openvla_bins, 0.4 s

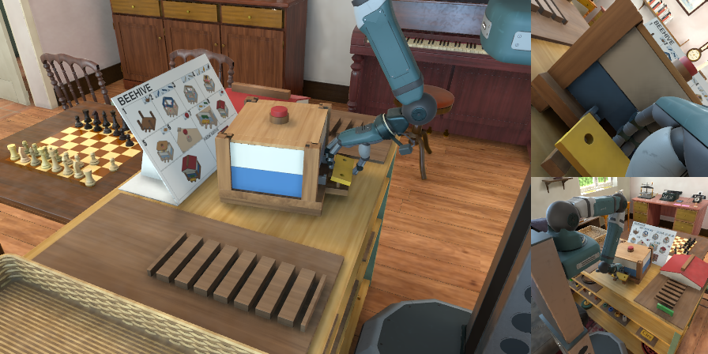R 202 -28 1067, -19 73 65, -96 -28 5, 45, tips 17 14 124, 21 74 125, 4 74 125. Base. Camera 611, 0 -85 -53

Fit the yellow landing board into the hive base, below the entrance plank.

124 133 132 130 128 127 81 128 128 128 128 128 128 128 128 128 128 128 128
